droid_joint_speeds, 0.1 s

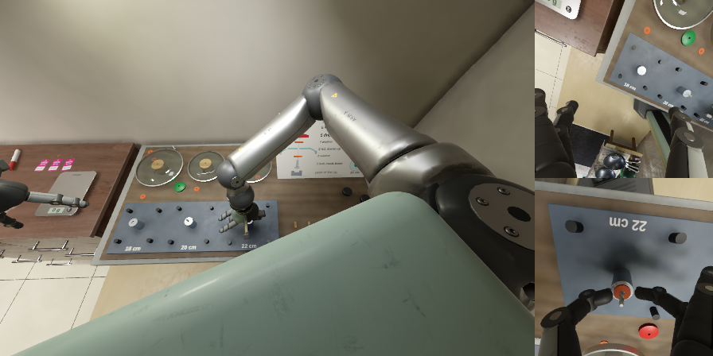R joints 81 13 -117 114 -67 -20 110, 340 -37 72, 0 0 -100, 19 98 0, 27, tips 0 -23 129, 23 102 129, 0 21 131, -23 103 129. L joints 131 64 -135 103 -80 15 -147, 480 444 306, 0 0 -100, 0 -100 0, 126, tips 0 76 145, 23 -103 129, 0 -74 147, -23 -103 129. Torso joints 844. Base. Camera 115 -24 757, 47 -20 -86, -38 -92 0

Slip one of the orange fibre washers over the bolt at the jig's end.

[0.00, 0.00, 0.00, 0.00, 0.00, 0.00, 0.00, 0.57, 0.000, -0.151, 0.081, 0.000, 0.000, 0.000, 0.000, 0.151, 0.076, 0.000, 0.000, 0.000, 0.00, 0.00, 0.00, 0.00, 0.00, 0.00, 0.00, 0.00, 0.000, 0.000, 0.000, 0.000, 0.000, 0.000, 0.000, 0.000, 0.000, 0.000, 0.000, 0.000, 0.000, 0.000, 0.000, 0.00]
